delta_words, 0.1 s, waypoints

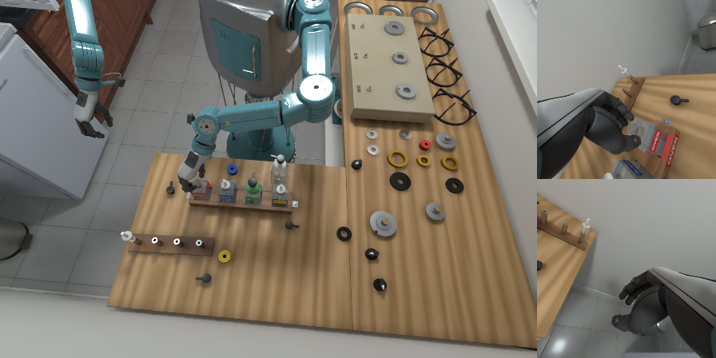R -530 703 511, 0 100 0, -49 0 -87, 30, tips 15 24 125, 24 69 126, 6 69 125. L -223 752 351, 0 100 0, 58 0 82, 28, tips 15 -26 124, 24 -68 125, 7 -68 125. Base. Camera 893, 1 90 43, 100 -1 0

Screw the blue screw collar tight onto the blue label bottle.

R right 0 tipaway 0 open 1t500500500i500500500m500500500 L right 7 up 20 away 8 tipaway 1 ccw 1 open 19t500511500i500489500m500489500 B500500500
